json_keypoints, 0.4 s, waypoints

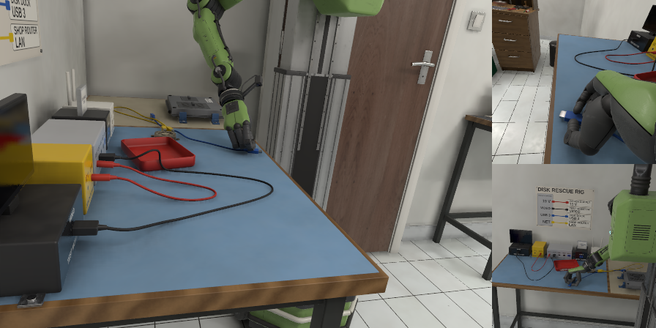R 283 -351 2, 23 38 -90, 91 -41 6, 3, tips 18 33 106, 19 58 106, 6 43 74, -10 40 66. Base. Camera 1098 -663 268, -89 32 -33, 31 95 10
{"arm": {"points": [254.7, -396.2, 109.9, 272.4, -346.2, 1.7, 293.0, -355.4, 3.1], "thumb": [17.6, 33.1, 106.5], "index": [18.6, 58.4, 105.8], "middle": [6.5, 43.1, 74.2], "ring": [-10.0, 40.3, 66.2]}, "base": [0.0, 0.0, 0.000]}

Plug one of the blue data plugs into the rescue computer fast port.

{"arm": {"points": [254.4, -398.2, 103.9, 270.4, -347.4, -4.4, 293.8, -358.0, -2.8], "thumb": [17.1, 32.6, 106.4], "index": [16.9, 64.5, 111.0], "middle": [6.4, 43.2, 74.3], "ring": [-10.0, 40.3, 66.3]}, "base": [0.1, 0.0, 0.000]}
